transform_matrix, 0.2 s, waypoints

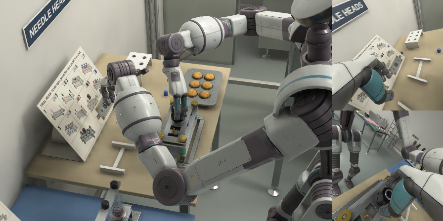R 506 -103 175, 3 2 -100, -41 91 0, 67, tips 21 14 153, 34 102 155, 9 102 154. L 748 -43 193, 0 1 -100, -82 58 0, 38, tips 21 -29 153, 34 -87 154, 9 -87 154. Base. Camera 92 1259 1349, 25 -73 -64, -95 -30 -3
right matrix: -0.912 -0.410 0.029 0.506 -0.409 0.912 0.017 -0.103 -0.033 0.004 -0.999 0.175; gripper: 0.067; thumb: 0.021 0.014 0.153; index: 0.034 0.102 0.155; middle: 0.009 0.102 0.154
left matrix: -0.575 -0.818 0.000 0.748 -0.818 0.575 0.005 -0.043 -0.005 0.003 -1.000 0.193; gripper: 0.038; thumb: 0.021 -0.029 0.153; index: 0.034 -0.087 0.154; middle: 0.009 -0.087 0.154
base: 0.000 0.000 0.000

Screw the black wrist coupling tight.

right matrix: -0.807 -0.591 0.020 0.505 -0.590 0.807 0.016 -0.103 -0.025 0.001 -1.000 0.174; gripper: 0.060; thumb: 0.021 0.019 0.153; index: 0.034 0.097 0.155; middle: 0.009 0.098 0.154
left matrix: -0.576 -0.818 0.000 0.748 -0.818 0.576 0.004 -0.043 -0.004 0.002 -1.000 0.193; index: 0.033 -0.088 0.154
